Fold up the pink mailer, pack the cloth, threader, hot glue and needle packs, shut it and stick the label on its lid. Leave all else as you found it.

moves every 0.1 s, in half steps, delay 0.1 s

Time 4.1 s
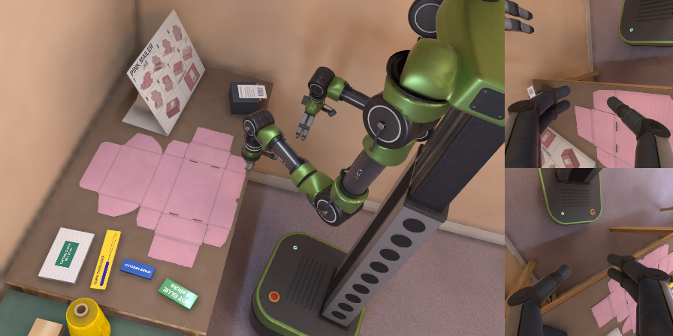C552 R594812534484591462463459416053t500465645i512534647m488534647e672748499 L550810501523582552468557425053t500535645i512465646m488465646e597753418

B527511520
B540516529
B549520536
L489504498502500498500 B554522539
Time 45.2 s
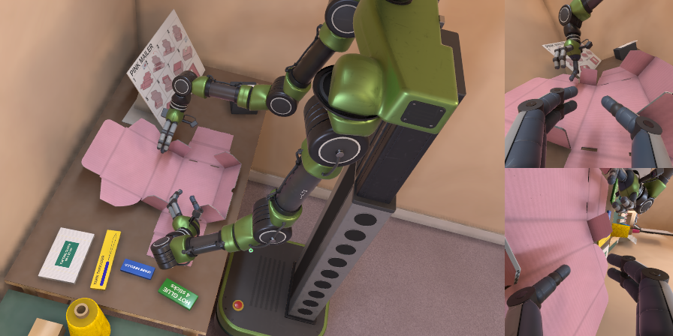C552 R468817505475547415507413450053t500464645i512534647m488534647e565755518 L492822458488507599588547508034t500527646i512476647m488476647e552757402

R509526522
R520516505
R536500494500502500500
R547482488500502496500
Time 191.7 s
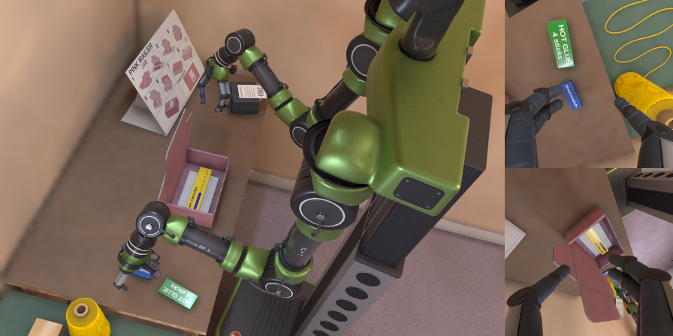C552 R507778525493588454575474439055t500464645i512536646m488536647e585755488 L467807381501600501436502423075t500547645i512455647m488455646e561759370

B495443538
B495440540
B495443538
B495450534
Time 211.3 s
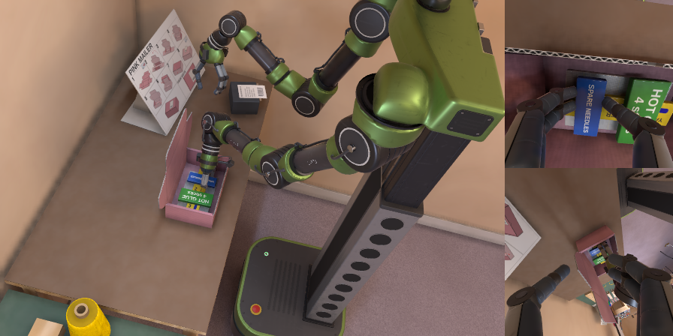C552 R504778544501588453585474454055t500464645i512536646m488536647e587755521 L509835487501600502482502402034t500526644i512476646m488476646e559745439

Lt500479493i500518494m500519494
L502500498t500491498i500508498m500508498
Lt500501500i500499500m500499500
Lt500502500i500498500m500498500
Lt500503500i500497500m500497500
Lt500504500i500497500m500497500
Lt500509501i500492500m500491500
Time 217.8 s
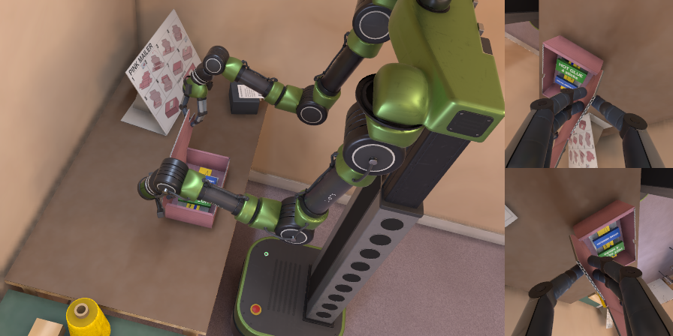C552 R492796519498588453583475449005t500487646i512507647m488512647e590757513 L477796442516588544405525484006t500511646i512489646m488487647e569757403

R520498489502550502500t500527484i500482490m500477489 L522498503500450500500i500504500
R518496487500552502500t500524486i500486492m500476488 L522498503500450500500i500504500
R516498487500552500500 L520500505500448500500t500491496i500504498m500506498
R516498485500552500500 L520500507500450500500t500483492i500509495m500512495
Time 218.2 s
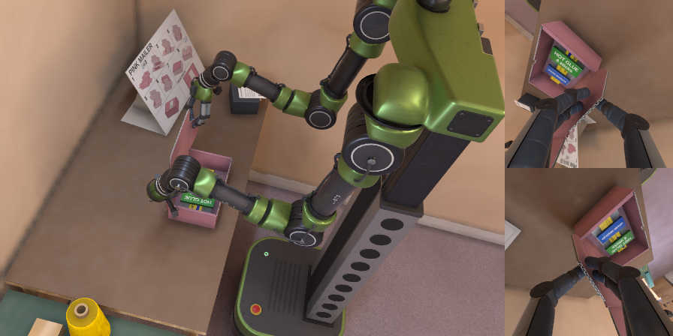C552 R494796518487588455570476433000t500491644i512502644m488511647e597758511 L480796443505588547410525463007t500513646i512493646m488485647e576758403

R513498484500552500500m500477489 L518498509500450500500t500476487i500514492m500518492
R513498484500552500500 L520498511500450500500t500475486i500514492m500522490
R513498482500550500500 L518498513500448500500t500477487
R511498482500550500500 L518498513500448500500
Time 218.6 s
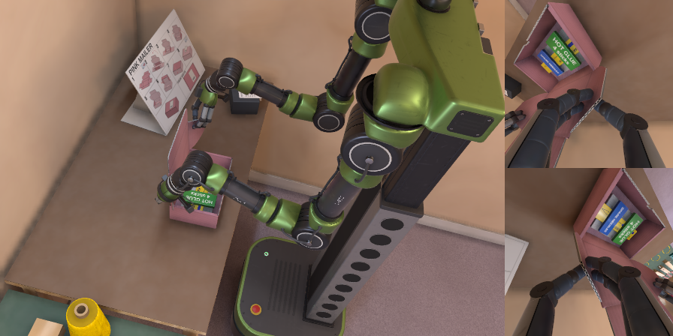C552 R496796516474588461545476414000t500491644i512503644m488509646e603759509 L482796444491588546426525437000t500508644i512498644m488487646e581758402

R511500480500550500500 L517498515500448500500
R509500480500552500500 L515498516500448500500m500519491
R507498478500552500500 L515498518500448500500
R505498478500552500500i500485492m500480490 L513498518500448500500
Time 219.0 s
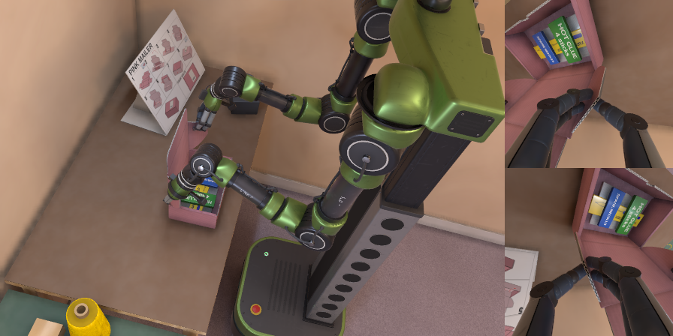C552 R498796513464589470520476405000t500491644i512503644m488508646e606759508 L485796446478588541447524419000t500508644i512498644m488488645e584759402

R505498478500550500500 L513498518500450500500
R507500478500550502500 L515498518500450502500
R509500478500550504500 L517500517500450506500
R511502476500550508500 L519502519502450508500
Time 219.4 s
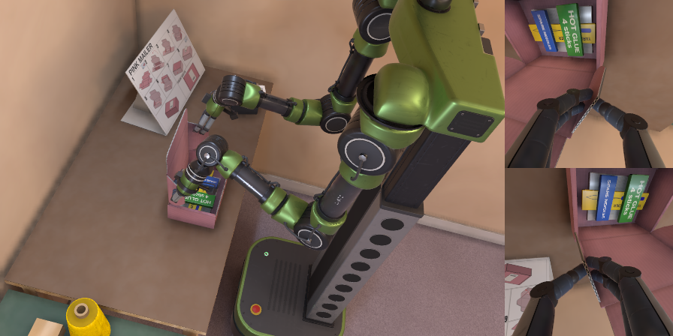C552 R498796511458589480496477403000t500491644i512503644m488508646e606759508 L486796448468588534468524408000t500508644i512498644m488488645e583758402

R515504475500548512500 L521504517504452512500
R521510475501542520500 L528508515507458520500
R529516477503534528500 L536514509509464528500t500478488i500515492
R539522481503524538500t500523487i500484491 L542522503511476536500
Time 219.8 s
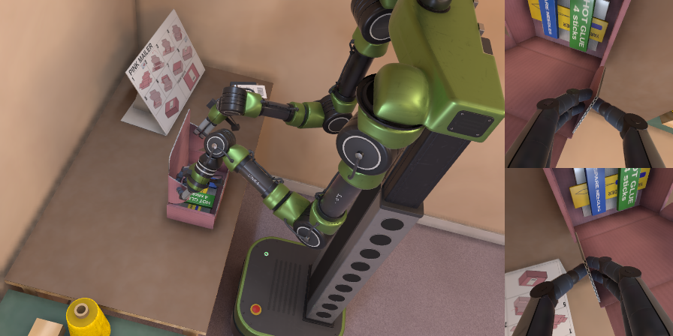C552 R500796508448586495468476408000t500491644i512503644m488508646e607759508 L489797450454585524495524403000t500508644i512497644m488489645e584759403

R545528483505512544500 L546528499511488542500
R548534486508502548500 L548534494511498546500
R546540489510496548500 L546538493510504548500
R544544491512492548500 L544542491508508550500
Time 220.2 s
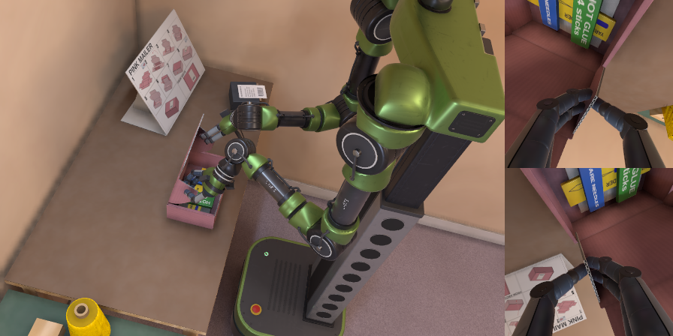C552 R505799506433574503464472411000t500492644i512504644m488508646e621758512 L495799450437575522500528404000t500508644i512497644m488489645e593758394

R540548493514488548500 L540546491506512550500
R536550495516486548500 L534548491504514550500
R532550497515486546500 L530548491502514548500t500479489i500516491
R528548497513488540500t500522488i500483490 L526544493501512544500
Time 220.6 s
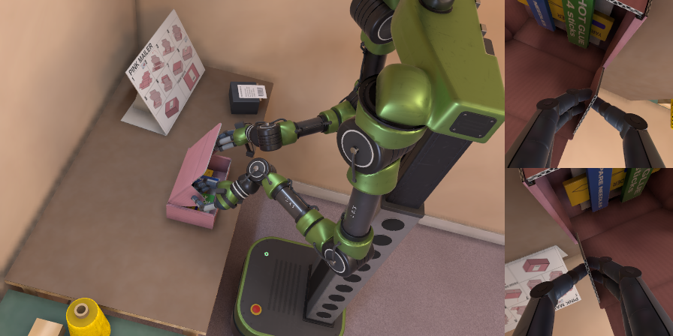C552 R512805505414551505476470407000t500492644i512504644m488508646e633755519 L502806449419551528487530406000t500508644i512497644m488489645e600756383

R524542497511488534500 L522538493501510536500
R516530495509492522500 L514526496501506524500t500480489i500518490m500517492
Lt500485492i500514492m500513494
Lt500487494i500513493m500511496
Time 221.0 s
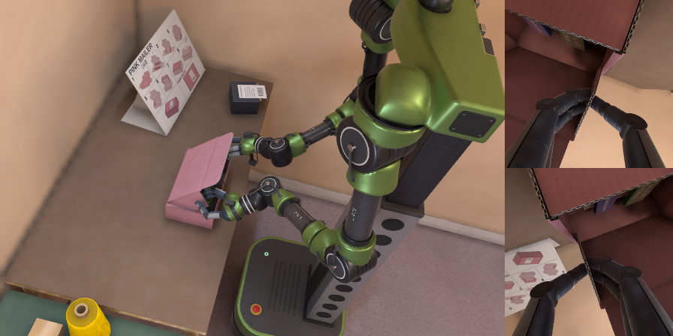C552 R516811504405533503488473404000t500492644i512504644m488508646e636753523 L505811448411533533476527407000t500507644i512496644m488490645e601755379

hold
Lt500487494
R500504500
hold
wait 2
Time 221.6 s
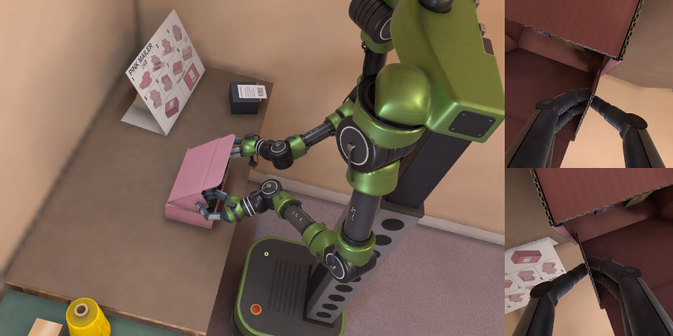C552 R516811504405531503489474404000t500492644i512504644m488508646e635753523 L505812448411531533475526407000t500508644i512496644m488490645e600755379

hold
hold
L498502500
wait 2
L500500500t500485493i500516491m500513494
Rt500521489i500482490 Lt500483491i500518489m500515493
Lt500480489i500520488m500516492
R504502498502498498500t500511495i500490495m500490495 L502500500498502500500t500490496i500510495m500508497
R512502498504496498500t500501500i500499500m500499500 L508498498496506500500t500501500i500500501m500500501
R516498497t500499500i500501500m500501500 L512496498494508500500t500502500i500498500m500498500
R514496498504498496500t500498500i500503500m500503500 L510492498496506498500t500502500i500497500m500497500
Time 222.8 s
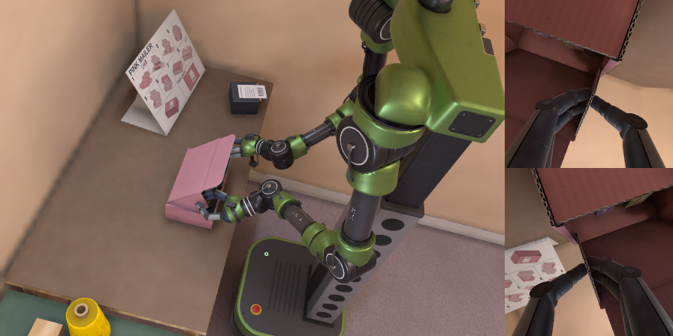C552 R516812504405531502489475404000t500490645i512504645m488508646e636753524 L505812448411531533474525407000t500509644i512495645m488489646e601755378

R514484496502498494500t500497499i500504499m500504499 L512482498498504496500t500503500i500496500m500496500
R516470495500500490500t500495500i500508501m500506500 L516470497498502492500t500508500i500489501m500491501
R528456493t500494500i500508501 L528456493498500492500t500519500i500481501m500483501
R542444491498500494500t500494501i500507502 L542444491t500528500i500475502m500477501
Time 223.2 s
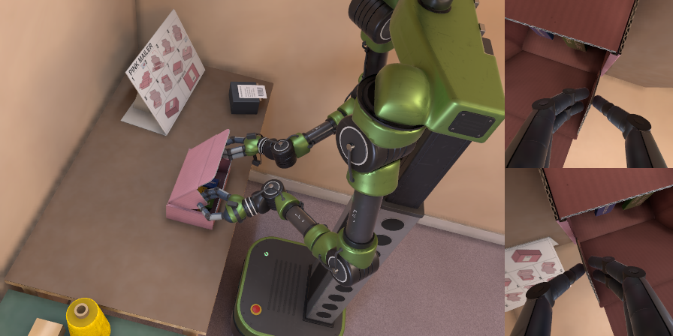C552 R518810504406533502490476403006t500487645i512507644m488512646e638752525 L507811447412533535472524407007t500513645i512492645m488486646e602754376

R544450491494498492500m500502500 L544432495510498492500t500523500i500475501m500478500
R536468495485496484500t500500501i500503501 L532424505527494483500t500513500m500487499
R524490497475494477500 L518414513547490472500m500494500
R518504497467494469500t500502500 L511406520563486462500m500498500
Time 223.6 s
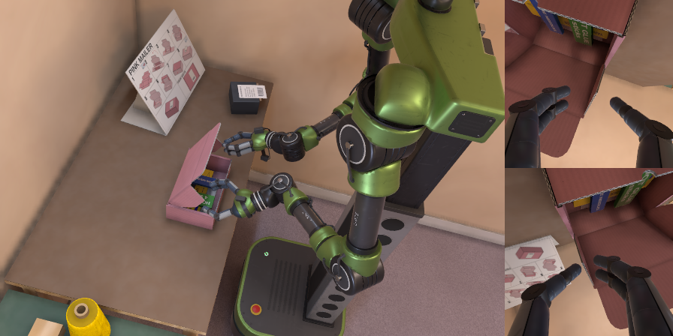C552 R524803502407538501489475404018t500480645i512515646m488516646e642749531 L513802447414537535473527407059t500540645i512465647m488463647e603752369

R516510499463492463500 L507400524571484456500
R516512497461492461500 L507400526575484454500i500499500
R514514500461490461500 L503404526574482452500
R512516504461490461500 L499410526574482452500
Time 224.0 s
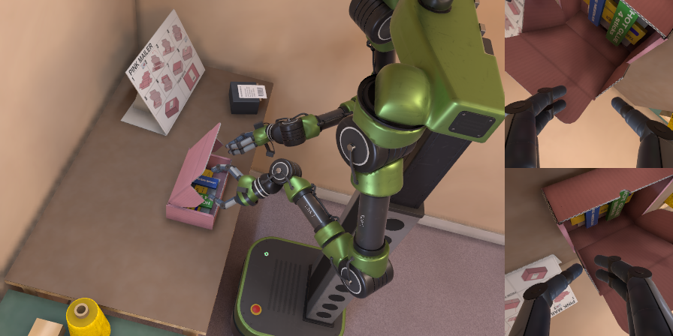C552 R527804502415552490487461409017t500482646i512516647m488516646e649747526 L515788450419541541489559420065t500542645i512460647m488459647e608751368

R508520508461488463500 L491416526572482450500
R504524514461486465500 L483422527572482448500
R501526516461482467500 L475430527572482448500
R497528520461480469500 L469436527570484448500
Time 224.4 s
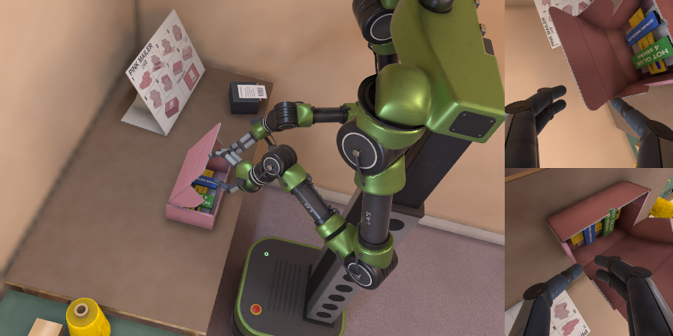C552 R530808503431566471481444420017t500482646i512516647m488516646e650749512 L514772454426544551521587455066t500542645i512459647m488459647e613752376

R493530520461476473500 L463444527570486446500
R489530522463474475500 L457452525568486446500
R487532524463470479500 L449466524566488444500
R483532527465468483500 L441480522564490444500
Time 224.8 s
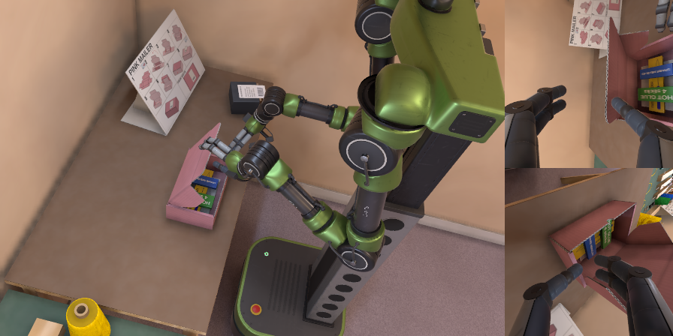C552 R530812505444567452479432429017t500482646i512516647m488516646e639753500 L510764458433543560546588488066t500542645i512459647m488459647e608756389

R483530527466468485500 L433498520564492444500
R483530527466468489500 L431518518562492442500
R483528525466466491500 L436534514556494446500
R485528525466466493500 L450546512548494452500
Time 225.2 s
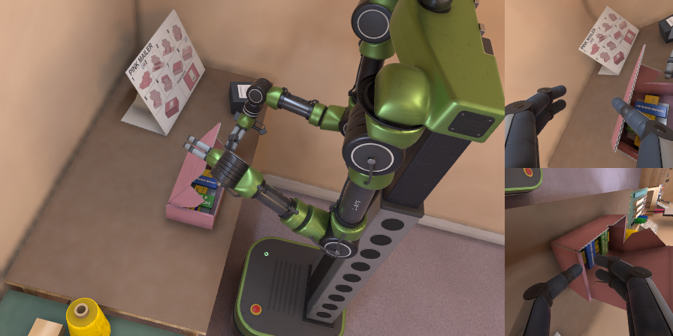C552 R527817508460561431483421441017t500482646i512516647m488516646e622757501 L500761462442539571571568520066t500542645i512459647m488459647e596758397

R487522522470468495500 L468542507535496467500
R491518520474474497500 L484528503521498481500
R494512514482482499500 L496512500
R498506508488490498500
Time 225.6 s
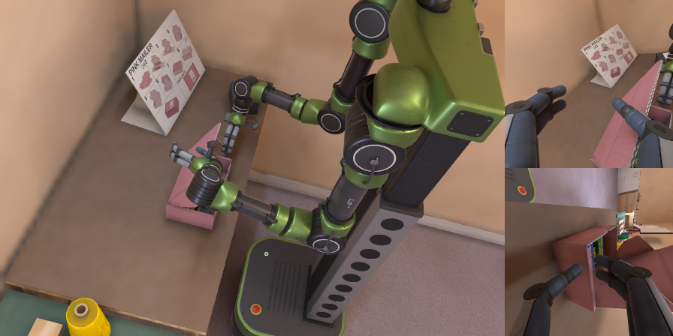C552 R525821512476547415490412454017t500482646i512516647m488516646e607759509 L492768464449534579584541536066t500542645i512459647m488459647e589759399

hold
hold
hold
hold
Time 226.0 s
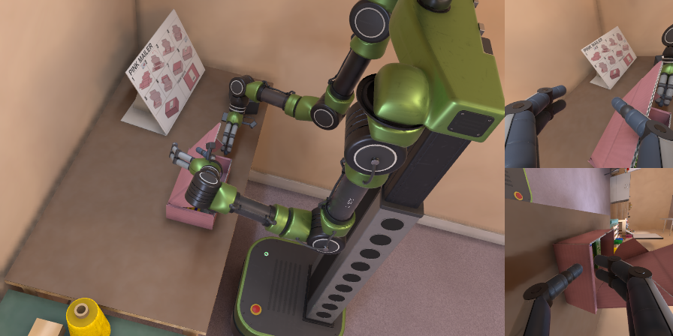C552 R524822513482541411492409460017t500482646i512516647m488516646e603758512 L492769464449532580584539538066t500542645i512459647m488459647e589759399

hold
hold
L504500500
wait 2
R501506482 L504500500500502500500
R503512466500502500500 L506502502500504500500
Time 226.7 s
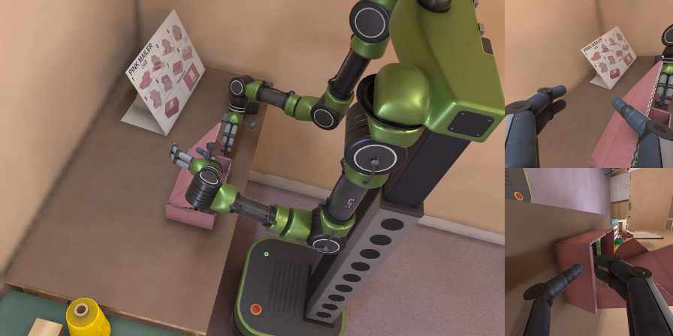C552 R524822513482541411491409459017t500482646i512516647m488516646e603758511 L492769464449532580584539537066t500542645i512459647m488459647e589759399

R503516460 L514506500t500500501
R501514468 L524512495
R499514480 L546524491
R500516490 L566536486500500500500t500501500
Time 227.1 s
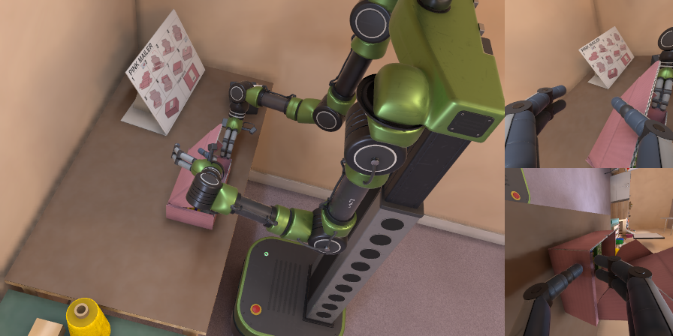C552 R524825508481541411491409460017t500482646i512516647m488516646e604759510 L493770464451533581585539536066t500542646i512459647m488459647e590759399

R500518496 L583550481
R502520498 L591558479
R502516498502502500500 L583564481
Ri500496499m500496500 L568564484
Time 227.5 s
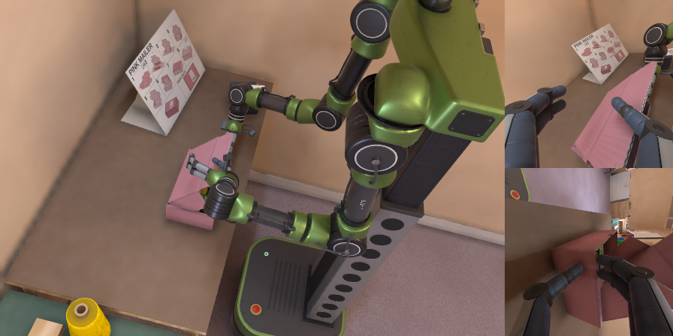C552 R524827507481541411491409460021t500483645i512521647m488521647e604758510 L507778462451533581585539536066t500542646i512459647m488459647e602757397

Ri500494499m500494499 L550562488500500504500
Ri500492498m500492499 L534562491502500508500
Ri500490498m500491499 L520560495502500514500
Ri500489498m500490498 L510560498503500518500
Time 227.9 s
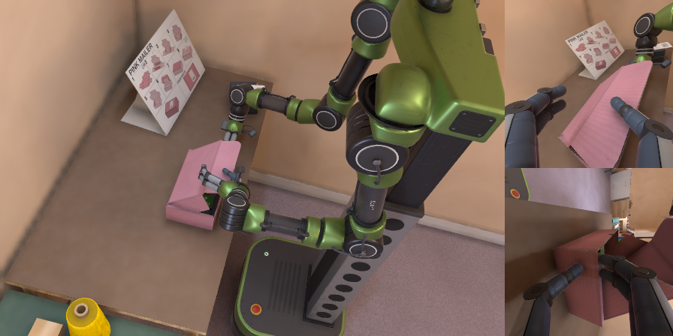C552 R524827508480541411491409460023t500483646i512522648m488522647e604758511 L514787460450531581584540537065t500541646i512459647m488459647e612755396

Ri500488498m500489498 L500558498503500522500t500503499
Ri500487497m500489497 L492558500505500524500
Ri500487497m500488497 L484552503503500520500
Ri500486496m500487497 L478542503
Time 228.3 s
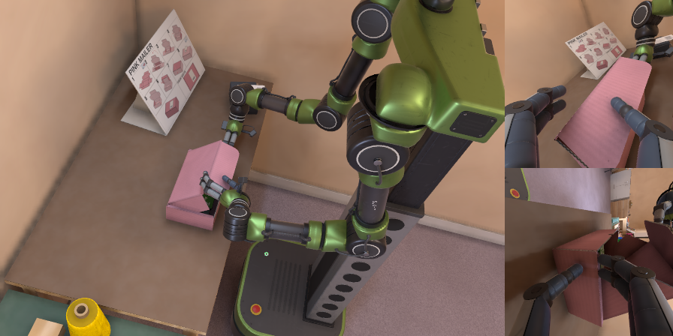C552 R524827508480541411491409460022t500483646i512521648m488521648e604758511 L515795460448524582580547537065t500541645i512459647m488459647e613755396

Ri500485496m500487497 L478530503498500504500t500504501
Ri500485496m500486497 L482518503498500498500
Ri500484495m500486496 L496500500498500500500t500503501
Ri500484495m500485496 L512482498
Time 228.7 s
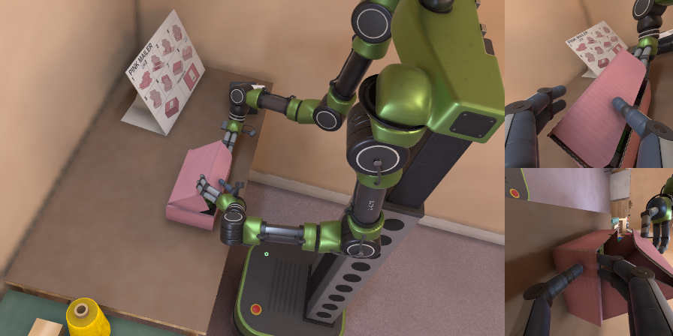C552 R524827507480541411491409460021t500483646i512520648m488520648e604759510 L512800460447521582578550538067t500543645i512459647m488459647e610756397

R502500498i500483495 L520468495498500496500
R502490500m500484496 L520462495498498490500
R498486508i500483494m500484495 L512470498t500499500
R491486516 L506482500498500494500t500499500
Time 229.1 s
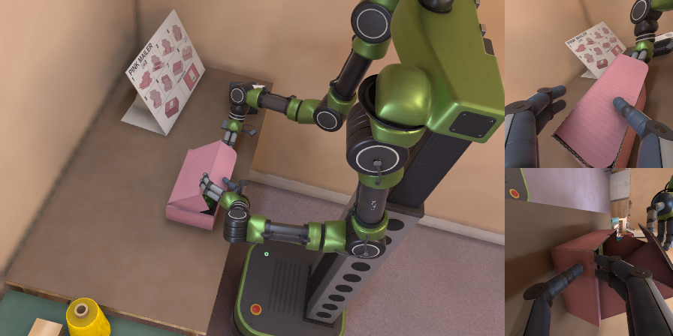C552 R524826507480541411491409460016t500483646i512515647m488515647e604759510 L515796459447523582579548537068t500544646i512459647m488459647e613755396

R471488525
R451492526i500493497m500494497 Lt500499500
R443496518i500503501m500502500
R448500506i500510504m500510503 Lt500499500
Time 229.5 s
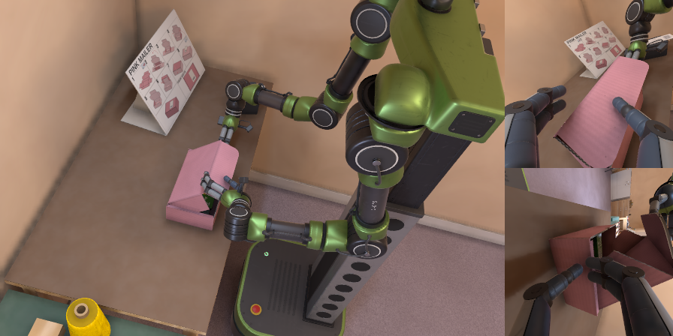C552 R519824511480542411491409459005t500483646i512504642m488505643e601758512 L516795460448525582580547537067t500544646i512459647m488459647e614755396

R464502493i500511504m500511503 Lt500498500
R480506487i500508503m500508503
R492510488
R500516492
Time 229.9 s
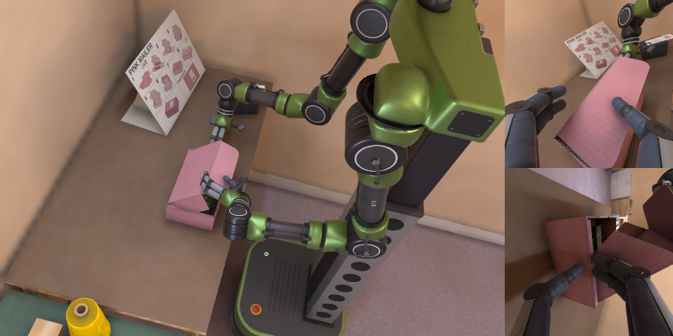C552 R513825510481542411491409459016t500483646i512515646m488515646e595758515 L515795460448525582580547537066t500542646i512459647m488459647e614755396

R502520496i500502500m500501500
R502520496
R502518496500500500500
hold
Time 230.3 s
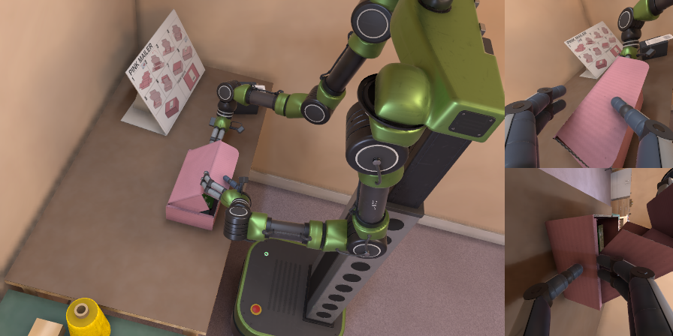C552 R513827510480541411491409460021t500483646i512520647m488520647e594757515 L516795460448525582580547537065t500541646i512459647m488459647e614755396

Ri500495499m500495499
R502508494i500493499m500493499 Lt500501499
Ri500491499m500491499
Ri500490499m500490499
Ri500489498m500489498 Lt500501500
Ri500488498m500488498
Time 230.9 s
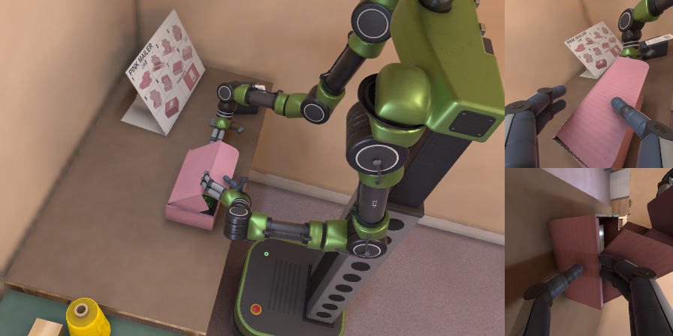C552 R513827510480541411491409460022t500483646i512522648m488522648e594757516 L516795460448525582580547537065t500541645i512459647m488459647e614755396

Ri500488497m500488497 L498502496
Ri500487497m500487497 Lt500501501
Ri500487497
Ri500486496m500486496 L498500498t500501501
Ri500486496m500486496
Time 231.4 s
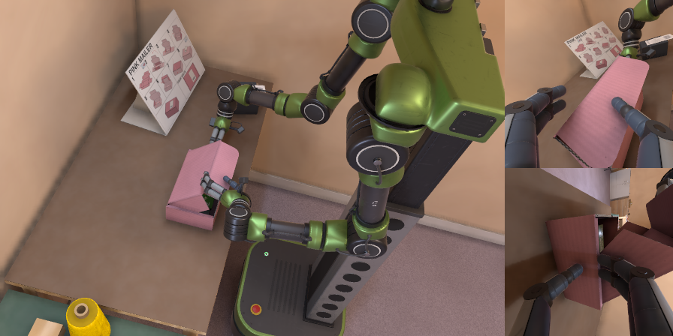C552 R513827510480541411492409460021t500483646i512520648m488520648e594757516 L516795459448525582580547537066t500542645i512459647m488459647e614755396

Ri500485496m500485496
Ri500485496m500485496 L498500500
Ri500484496 L498508498500498504500
Ri500484495m500484495 L496520492502498510500
Ri500484495 L492530492503498516500t500500499
Ri500484495m500484495 L484536495503498516500
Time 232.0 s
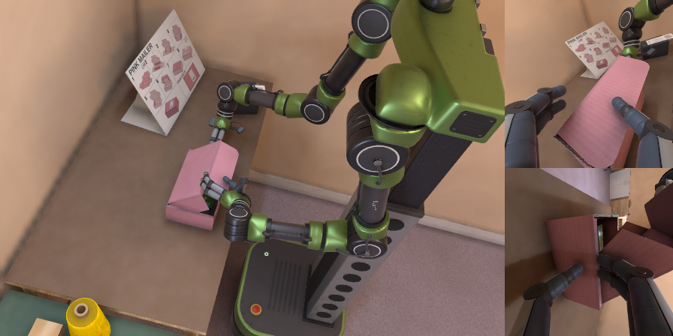C552 R513827510480541411492409460020t500483646i512519647m488519647e594757516 L515796459447524582579548537067t500543646i512459647m488459647e614755396

Ri500483495 L476534501502500508500
Rm500483495 L468530505500500496500
Rm500483494 L464526505495500482500t500499500
Ri500483494 L464522507491500468500
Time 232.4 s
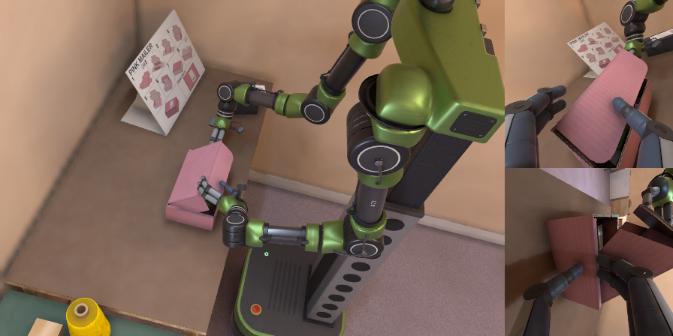C552 R513827510480541411492409460019t500483646i512518647m488518647e594757516 L513801459446519582576552538067t500543645i512459647m488459647e611756397

Ri500483494 L470524505491500466500
Rm500483494 L482526505493500474500t500498501
Ri500483494 L496530500496500490500
Rm500483494 L508536498500498508500t500497501
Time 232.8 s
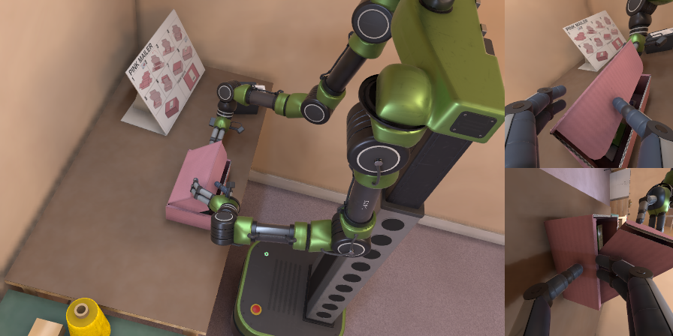C552 R513827510480541411492409460018t500483646i512518647m488518647e594757516 L509804459450529581583541537067t500544645i512459647m488459647e603757398

Ri500482494 L514540498503498522500
L516544497505498530500
L516544497505500530500t500498500
Rm500482494 L514542498505500526500
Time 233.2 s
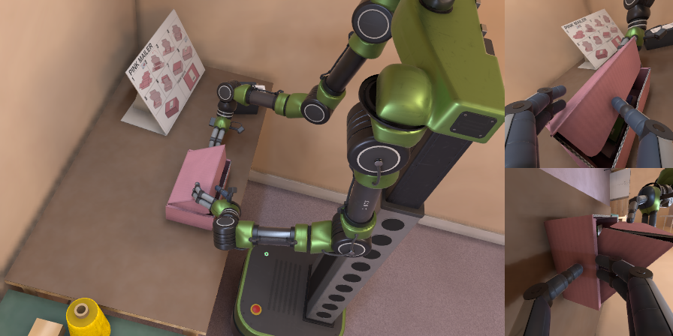C552 R513827510480541411492409460018t500483646i512518647m488517647e594757516 L510810459448526581581545537066t500542646i512459647m488459647e605757398

L512534498500500514500
L512518498494504498500
R502508494i500482494 L514506498489506484500m500502500
R500498492502498498500 L516500497487510474500
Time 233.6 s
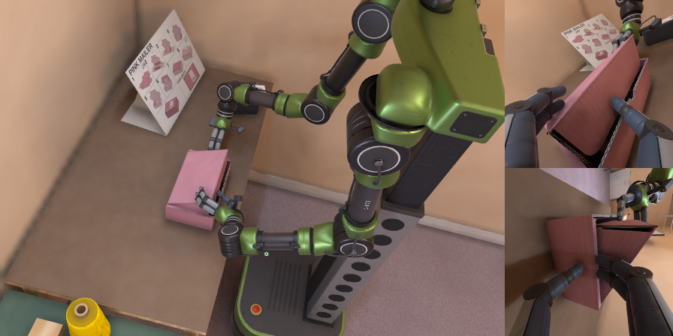C552 R513827510480541411492409460018t500483646i512517647m488517647e594757516 L513815459446520582576553537067t500542646i512459647m488457647e606757398

R500488492 L520504495487510470500t500499499m500505500
R500484500i500484494m500484494 L524508495487512468500t500497500i500502500m500504500
R504482512i500487495m500488495 L530518495487512466500t500494499i500505500m500508500
R507478526i500491496m500491496 L532522495487512468500t500501500i500499500m500507500
